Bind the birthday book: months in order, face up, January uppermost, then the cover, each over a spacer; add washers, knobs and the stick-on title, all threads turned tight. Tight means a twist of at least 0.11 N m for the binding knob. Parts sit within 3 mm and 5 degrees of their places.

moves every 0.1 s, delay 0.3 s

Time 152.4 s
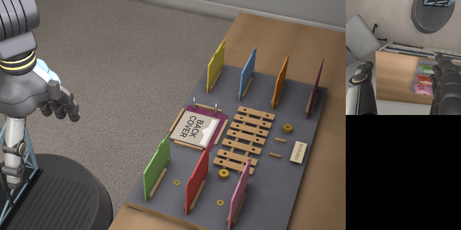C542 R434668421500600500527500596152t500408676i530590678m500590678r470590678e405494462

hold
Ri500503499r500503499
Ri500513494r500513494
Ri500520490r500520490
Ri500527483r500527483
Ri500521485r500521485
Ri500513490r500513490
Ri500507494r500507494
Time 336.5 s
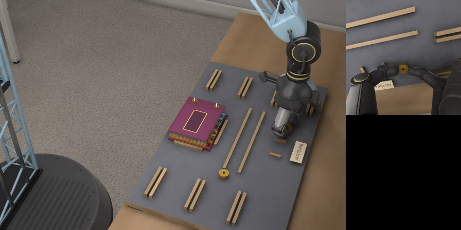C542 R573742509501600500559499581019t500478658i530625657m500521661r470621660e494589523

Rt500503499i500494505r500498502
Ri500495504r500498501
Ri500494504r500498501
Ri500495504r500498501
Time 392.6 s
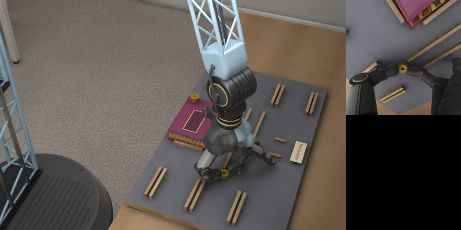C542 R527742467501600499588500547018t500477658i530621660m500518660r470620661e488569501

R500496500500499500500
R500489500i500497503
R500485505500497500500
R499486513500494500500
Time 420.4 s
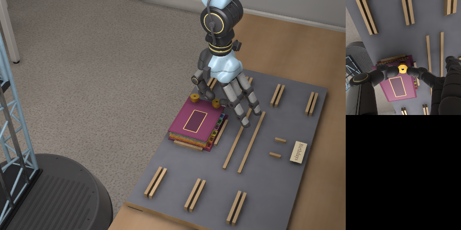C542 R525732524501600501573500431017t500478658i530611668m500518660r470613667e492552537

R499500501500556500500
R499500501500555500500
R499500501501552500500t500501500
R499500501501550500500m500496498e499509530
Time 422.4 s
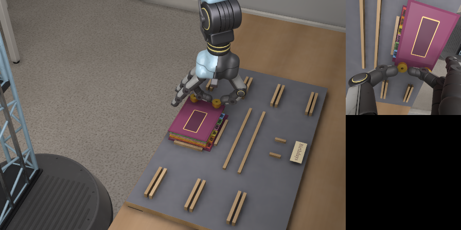C542 R524732525501600501401501512022t500475658i530611668m500521660r470612668e491562570

R500500500499451500500i500505496r500505495
R501499500500449500500i500503497
R500499499500447499500r500503497
R500500499500445499500i500502498r500503497
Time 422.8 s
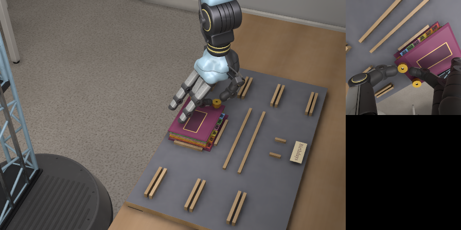C542 R524732524501600500415501448024t500475658i530621660m500523660r470620661e493557559

R500500500500444500500i500503497r500503497
R501500500500443500500r500503497
R501500500500443500500i500505496r500503497
R500500499500443500500i500503497r500503497
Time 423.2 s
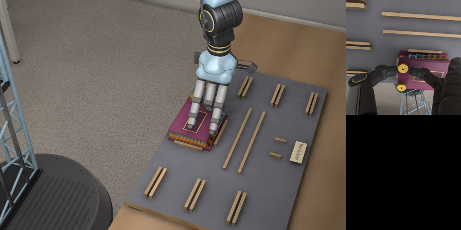C542 R524732524501600500473501404024t500475658i530621661m500523660r470620661e493554548

R500499500499443500500i500503497r500503497
R500500501499443499500r500503497
R500500501500443500500r500504496
R500500500500443500500
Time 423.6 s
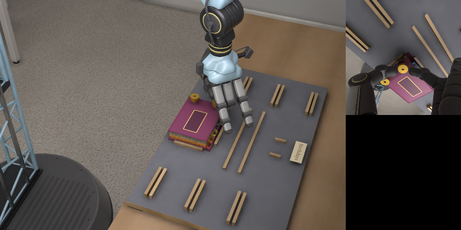C542 R525732524501600501551500414024t500475658i530623658m500523660r470618663e492552538

R500500499500444500500r500506495
R499500501500444500500
R500500501500443500500
R500500500499443500500r500505496
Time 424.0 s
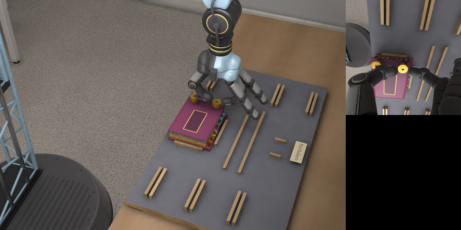C542 R525732524501600500595499469024t500475658i530624657m500523660r470615665e492552531

R499500499499443500500r500505496
R499500500500443500500r500505496
R499500499500444500500r500504496
R499500500500444500500e497502485
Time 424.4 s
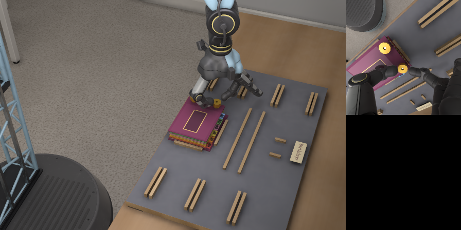C542 R525732525501600501583499556024t500475658i530624657m500523660r470619662e491552524

R499500501500443500500
R499500500499443499500
R500499499500448499500
R500499499500455500500t500501500m500499500
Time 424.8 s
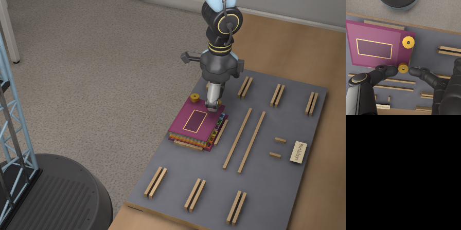C542 R525732525501600501517499598024t500475658i530624657m500523660r470624658e489552517

R500500499500471500500t500504500m500496500
R500500500500488500500t500505500m500495500
R500500501500498500500t500505500m500495500
Rt500501500m500495500
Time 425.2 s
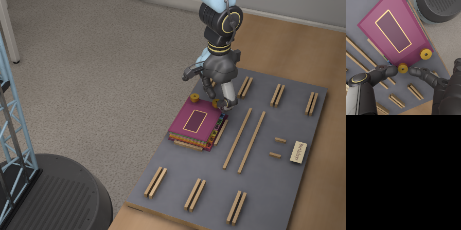C542 R524732525501600501446500584024t500475658i530624657m500522660r470624657e488553509

Rt500500499m500499499
Rt500501498i500496504m500497498r500496504
Ri500493506r500494505
R500500500500505500500t500502499i500493506m500496499r500493506
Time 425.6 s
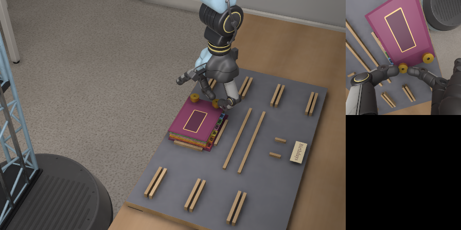C542 R525732525501600501437500578017t500478659i530624657m500519661r470625657e487554508

R500500500500518500500r500494505
R501499500500533500500i500496503r500494505
R501500500500546500500r500496503
R501500500500553500500i500497502r500499501
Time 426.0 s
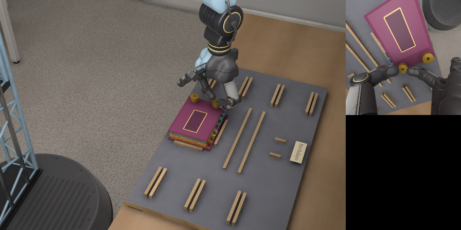C542 R524732525501600501439500579017t500478658i530619662m500518660r470619662e487554508

R501500500500555500500i500497502
R501500500501555500500i500497502m500497498
R501500500501555500500i500497502r500501499
R501500499501555500500
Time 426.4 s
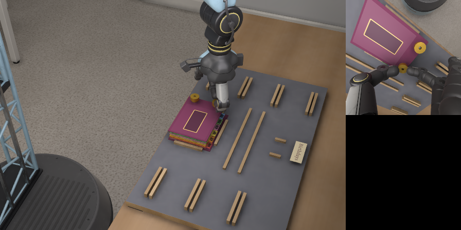C542 R525732525501600501493500600016t500478658i530615665m500518661r470614666e489552515

R500500499500555500500
R500500500500555500500
R500500500501555501500
R500500500501555501500
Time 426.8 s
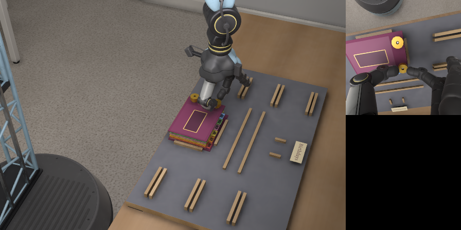C542 R525732525501600501557499582016t500478658i530612667m500518660r470615665e490552522

R500500500501555500500
R499500500500555500500
R499500500500555500500
R499500500500555501500
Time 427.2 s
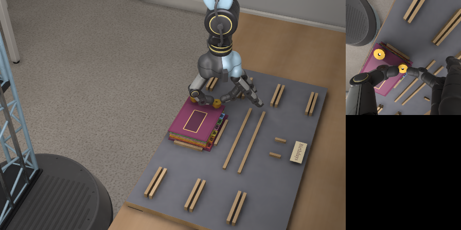C542 R525732525501600501600499508016t500478658i530611667m500518660r470613667e491552528

R499500500500555500500
R499500500501555500500
R499500500501555500500
R499500500501555501500m500496498
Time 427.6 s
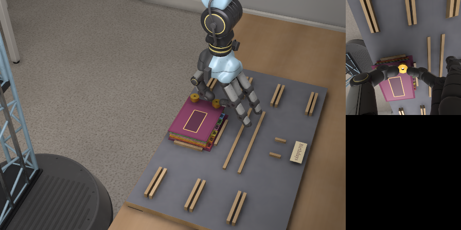C542 R525732524501600501576500435016t500478658i530611667m500518660r470613667e492552535

R499500501500555501500
R499500501500555500500
R499500501500555500500e500506533
R499500501500555500500
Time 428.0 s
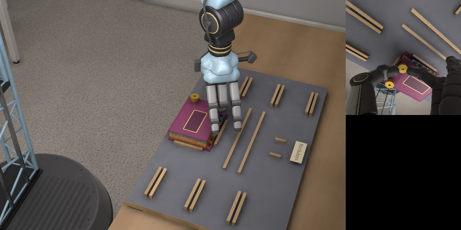C542 R525732524501600501508501400017t500478658i530611667m500518660r470613667e492553543

R499500501500553501500
R499500501501551501500
R500500501501548500500
R500500501500547500500
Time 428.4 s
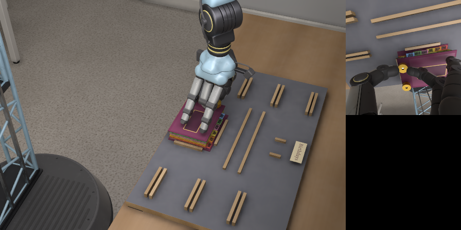C542 R524732524501600501435501424016t500478658i530611667m500518660r470613667e493556555

R500500501500546501500
R500500501500546501500
R500501500500545501500m500497499r500502498e498510519
R500500500500542500500t500501500m500499500r500501500
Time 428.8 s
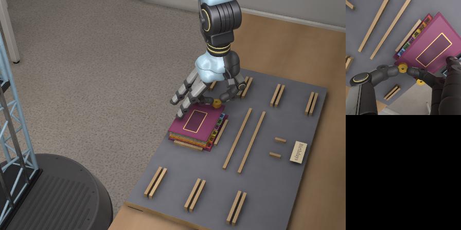C542 R524732524501600501401502484016t500478658i530611667m500518660r470613667e492559564

R499500500500535500500m500500499
R499500500500521500500t500500499m500501500
R499501499500504500500t500499499m500502500r500500501e500503503
R500500499500483500500t500499499m500502500r500497502e500499499
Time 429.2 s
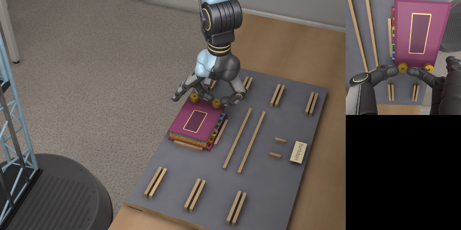C542 R524732525501600501408500539018t500477659i530611667m500518660r470612668e491562571

R500500500500467500500t500497500m500503500r500499501
R500500499500458500500t500497500r500501499
R499500499500455500500t500499500i500506495m500503500r500508494
R500499499499454499500i500510493r500511492e502493484
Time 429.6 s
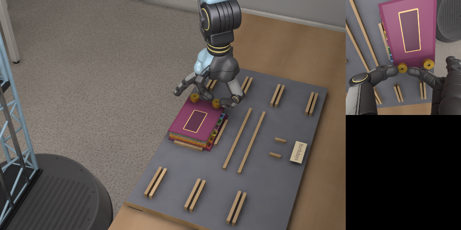C542 R524732525501600501418501558019t500476658i530611667m500519660r470614666e491563573

R500499500499454499500t500501500i500510492m500501500r500508494
R500499500500453499500i500507494r500506495
R500500499500452500500i500503497r500507494
R501500498500452500500r500505496
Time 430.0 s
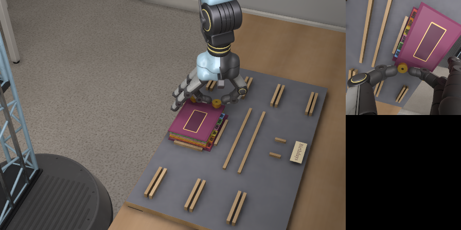C542 R524732524501600501400501495025t500474658i530617663m500522660r470614666e492560566

R501500499499450500500
R501499500500448499500i500505496r500503497
R500500500500446500500
R500500498500446500500
